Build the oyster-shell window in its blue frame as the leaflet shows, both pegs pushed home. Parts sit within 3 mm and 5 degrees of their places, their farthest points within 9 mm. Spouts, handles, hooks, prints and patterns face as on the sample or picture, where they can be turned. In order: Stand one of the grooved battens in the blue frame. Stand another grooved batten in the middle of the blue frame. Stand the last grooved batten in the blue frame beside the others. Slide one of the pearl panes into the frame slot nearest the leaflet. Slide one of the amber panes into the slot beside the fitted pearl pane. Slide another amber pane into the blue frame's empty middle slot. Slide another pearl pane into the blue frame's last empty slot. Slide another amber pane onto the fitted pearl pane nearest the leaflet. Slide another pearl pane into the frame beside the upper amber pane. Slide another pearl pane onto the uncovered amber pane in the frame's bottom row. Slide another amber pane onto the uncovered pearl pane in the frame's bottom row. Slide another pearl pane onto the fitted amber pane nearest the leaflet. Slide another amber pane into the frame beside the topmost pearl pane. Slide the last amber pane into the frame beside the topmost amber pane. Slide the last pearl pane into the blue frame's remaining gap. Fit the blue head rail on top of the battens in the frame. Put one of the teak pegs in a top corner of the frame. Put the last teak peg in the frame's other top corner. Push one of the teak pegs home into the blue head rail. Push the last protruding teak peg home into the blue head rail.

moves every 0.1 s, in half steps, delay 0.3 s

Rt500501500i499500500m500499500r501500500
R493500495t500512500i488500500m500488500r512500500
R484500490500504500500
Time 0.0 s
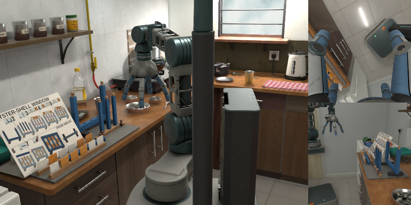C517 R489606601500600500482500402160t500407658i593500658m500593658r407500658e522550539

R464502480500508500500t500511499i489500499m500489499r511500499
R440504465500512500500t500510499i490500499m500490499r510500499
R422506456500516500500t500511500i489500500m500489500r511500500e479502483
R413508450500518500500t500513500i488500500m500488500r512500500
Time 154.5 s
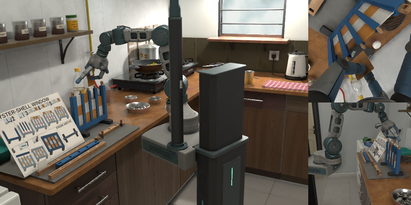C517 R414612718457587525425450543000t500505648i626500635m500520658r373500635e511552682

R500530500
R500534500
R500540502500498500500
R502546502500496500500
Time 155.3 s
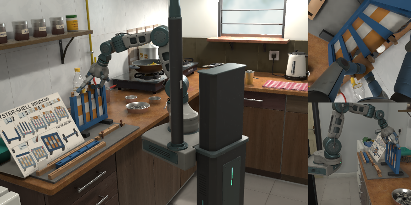C517 R414626717457587525425450543000t500505648i626500635m500520658r373500635e509553683

R500510500
hold
hold
hold
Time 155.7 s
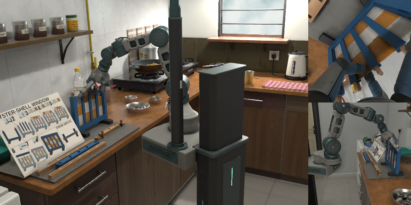C517 R414632717457587524424450542000t500505648i626500635m500520658r373500635e508553683

Rt500494504m500506499
Rt500490506
Rt500487508
Rt500495503m500507500
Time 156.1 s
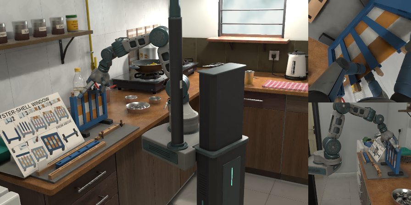C517 R414631717457587524424450542000t500504649i626500635m500521658r373500635e508553683

Rt500502499m500508501
Rt500506497m500506501
Rt500505497
hold
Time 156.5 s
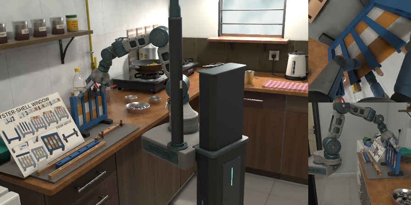C517 R414631717457587524424450542015t500495655i626500635m500529657r373500635e508553683

Rm500501500
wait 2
R500486500
R504472499
R511456494
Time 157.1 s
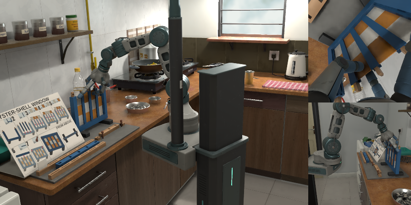C517 R414631717457587524424450542014t500500652i626500635m500532658r373500635e508553683

R526450486
R554462469
R577484451
R563502427
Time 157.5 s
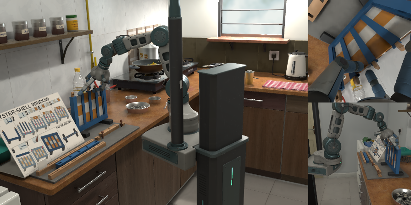C517 R415625716456587524424450542014t500500652i626500635m500533658r373500635e513552682

R532516410
R492526400
R465532398
R455534398
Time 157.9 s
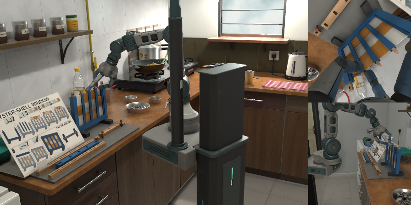C517 R428622704456586525425449542014t500500652i626500635m500533658r373500635e526550679

R455534398
R457534400
R455534402e433512460
R455534402
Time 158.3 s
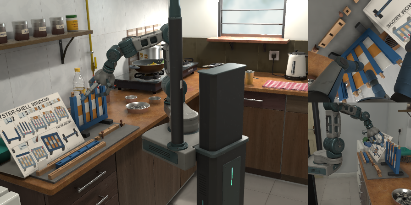C517 R422628683457587525425450543014t500500652i626500635m500533658r373500635e515550676

R459534401
R455532400
R455534398
R457532400
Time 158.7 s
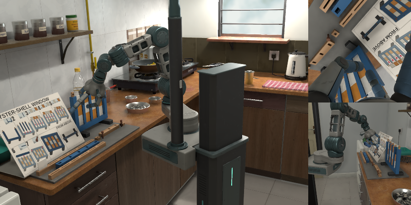C517 R413636662457587525424450543014t500500652i626500635m500533658r373500635e500553666

R455532400
R455534402
R457534402
R457532402
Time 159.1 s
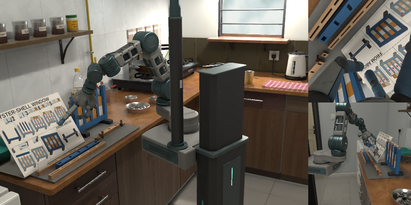C517 R403643640457587525424450543014t500500652i626500635m500533658r373500635e485558652

R455532402
R455532402
R457532402e450552421
R457532402
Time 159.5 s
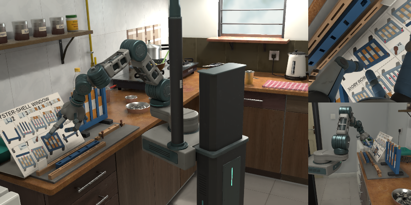C517 R394650619457587525424451543014t500500652i626500635m500533658r373500635e472566636

R458534406
R462542417
R471550434
R484552464
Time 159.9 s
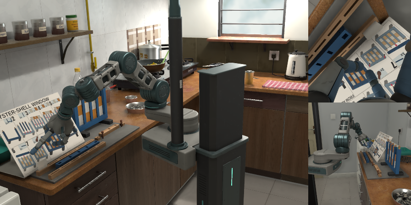C517 R384657598457587525424451543014t500500652i626500635m500533658r373500635e461577618

R494550489
R496538503
R495524505
R496510503
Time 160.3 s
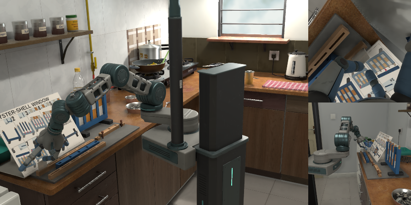C517 R379668586457587525424450542014t500500652i626500635m500533658r373500635e456585609

hold
hold
R500500500
Rt500506495m500495501
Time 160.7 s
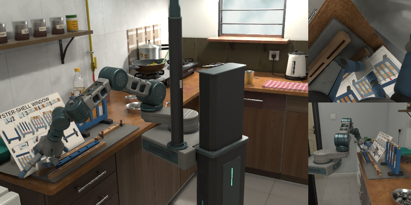C517 R378672587457587525424450542014t500500652i626500635m500533658r373500635e456587609

R500500500
Rm500495501
Rt500502499m500493500
Rm500492499
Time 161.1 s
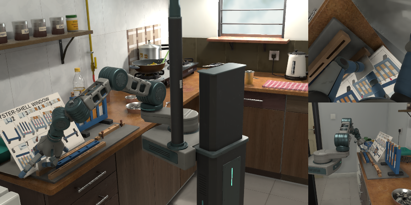C517 R378672587457587524424450542006t500504648i626500635m500530658r373500635e456587609

hold
hold
Rm500495498
Rm500493498
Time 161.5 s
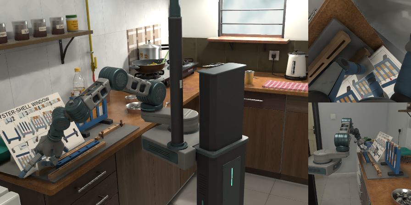C517 R378672587457587524424450542000t500506647i626500635m500523658r373500635e456587609

R500500502m500491497
Rm500490497
Rm500490496
hold
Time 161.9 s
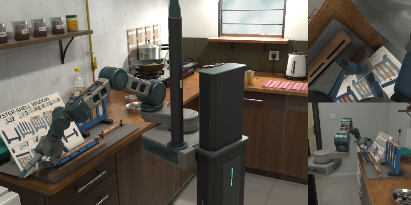C517 R378672587457587524424450542000t500505648i626500635m500520658r373500635e456587609

R500498500
R500488500
R500472500
R500448500
R503430504
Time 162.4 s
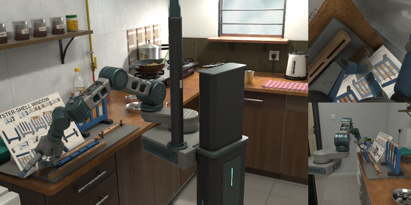C517 R378672587457587525424450542000t500505648i626500635m500519658r373500635e456586609

R510420523
R518420548
R529436576
R538456593
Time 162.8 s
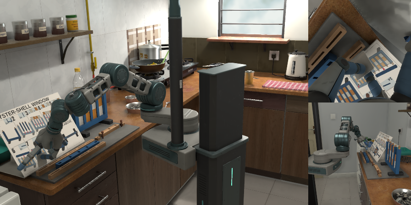C517 R379660587456587524424450542000t500505648i626500635m500519658r373500635e458579612

R541468601
R541468601
R541468599
R541468599
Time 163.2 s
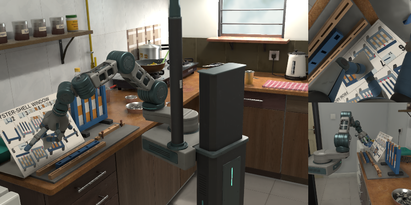C517 R385648604456587524424450542000t500505648i626500635m500519658r373500635e467568629

R541468601
R539468601
R541468601
R541468601
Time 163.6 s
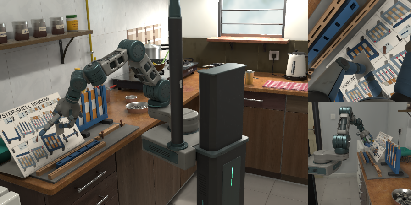C517 R394641625456586524425450542000t500505648i626500635m500519658r373500635e479560646

R541468599
R539468601
R539468601
R541468603
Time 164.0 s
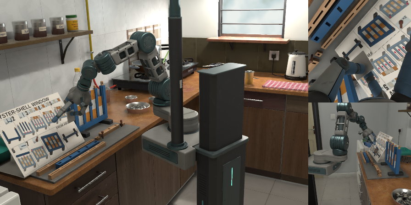C517 R402634647456587524424450542000t500505648i626500635m500519658r373500635e492554660

R541468601500502500500
R541468601
R541468601
R539468601
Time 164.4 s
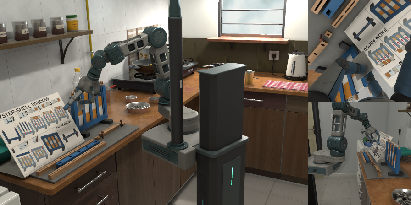C517 R411627669456587524424450542000t500505648i626500635m500519658r373500635e506551672

R539468601
R541468601
R541466601
R539466599
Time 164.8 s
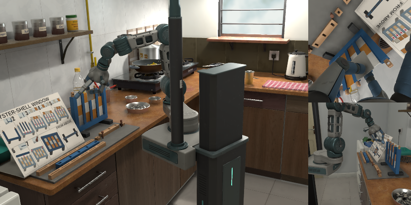C517 R419620690456587524425450543000t500505648i626500635m500519658r373500635e519550678

R531470600
R518476598
R488486587
R458498568e448512531
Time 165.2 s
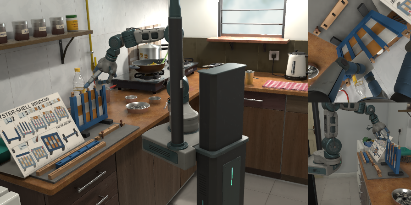C517 R428613711456587524425450543000t500505648i626500635m500519658r373500635e526550680

R452504542
R467506522
R483500507
R494500503
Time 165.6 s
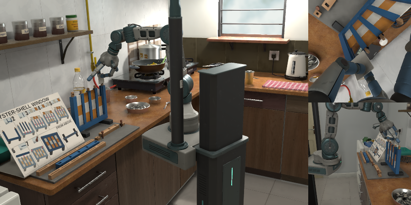C517 R424611728457587524424451543000t500505648i626500635m500519658r373500635e517552685

hold
R502500500
R500502498
R500510500
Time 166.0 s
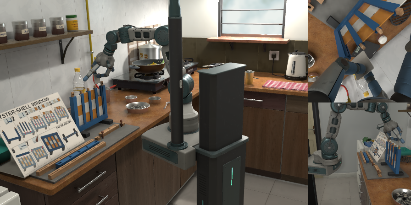C517 R421612730457587524425450543000t500505648i626500635m500519658r373500635e515552686

R502520500
R502528500
R502532500
R500540500
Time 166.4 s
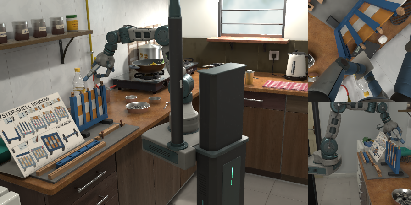C517 R421613730456587525425450543000t500505648i626500635m500519658r373500635e515552686

R500548500
R500554500500498500500
R500550498
R500538498
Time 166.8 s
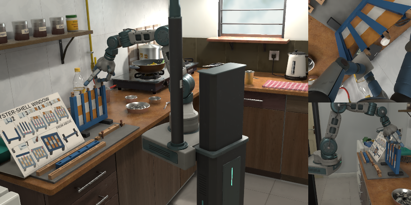C517 R421621730456587525425450543000t500505648i626500635m500519658r373500635e514553686

R500526500
R500512500
hold
R502500500
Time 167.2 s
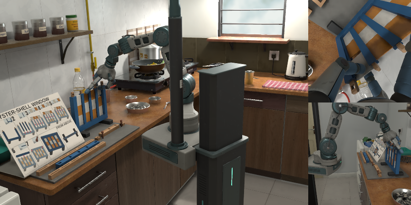C517 R421630730456587524424450542000t500505648i626500635m500519658r373500635e513554687

hold
Rt500491506m500506499
Rt500490501
hold
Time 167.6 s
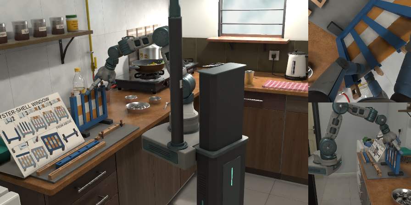C517 R421631730456587524424450542000t500505648i626500635m500519658r373500635e513554687

Rt500492499m500506500
Rt500487504m500507500
Rt500484506
Rt500483505m500503500
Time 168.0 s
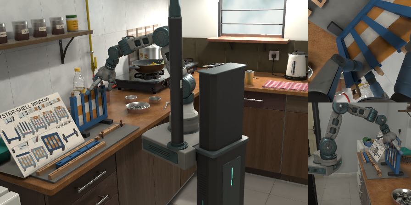C517 R421631730456587524424450542012t500494650i626500635m500525657r373500635e513554687

Rt500485504
hold
hold
hold
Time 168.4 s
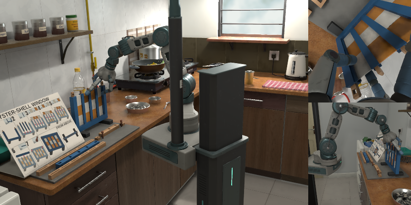C517 R421631730456587524424450542037t500475656i626500635m500531657r373500635e513554687

R500488500
R502474500
R509456494
R520448489
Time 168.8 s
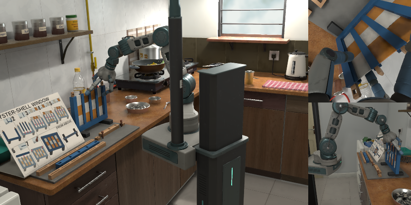C517 R421631730456587524424450542042t500470657i626500635m500531657r373500635e513554687

R548460472
R573482453
R570500432499500496500
R545512418500502490500
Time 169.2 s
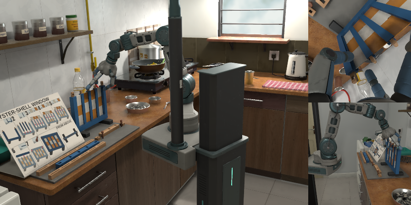C517 R426622727456586524424450542042t500470657i626500635m500531657r373500635e520551684

R507524406502502486500
R477530400501502482500
R463532399501502482500
R459534399501502482500
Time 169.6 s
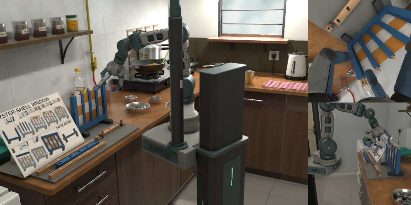C517 R436623711460588525422453542042t500470657i626500635m500531657r373500635e530550679

R463534401501504482500
R464532403501504482500
R461532401501502484500
R463532401501502484500
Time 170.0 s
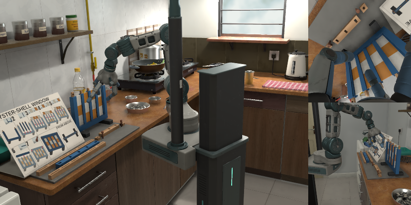C517 R429630690473593527418464544042t500470657i626500635m500531657r373500635e514550676

R463532401501502484500e410524448
R464534403499502482500e410530444
R464534403499502482500e413532439
R464532403501502484500
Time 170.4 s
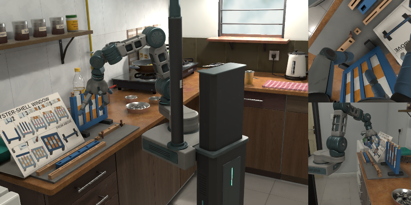C517 R421637668486595528415474545042t500470657i626500635m500531657r373500635e495554666

R463532401501502484500
R463532399501502484500
R463532401501502484500
R464534403501502484500
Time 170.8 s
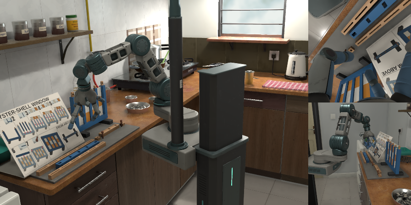C517 R414644647499596529413485547042t500470657i626500635m500531657r373500635e476561652

R464536405501502484500
R465538411500502486500
R475548433500502490500
R486558462
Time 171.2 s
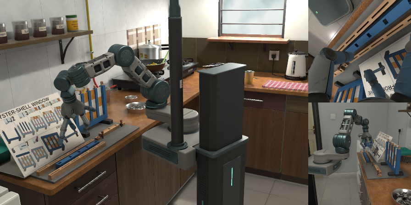C517 R407651626512595530413496549042t500470657i626500635m500531657r373500635e458570633

R496550487
R500534498498500500500
R500516500
hold
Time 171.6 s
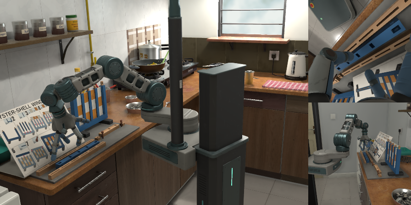C517 R403662616517594530413500550042t500470657i626500635m500531657r373500635e451579624

R500500502
hold
R500500500
hold
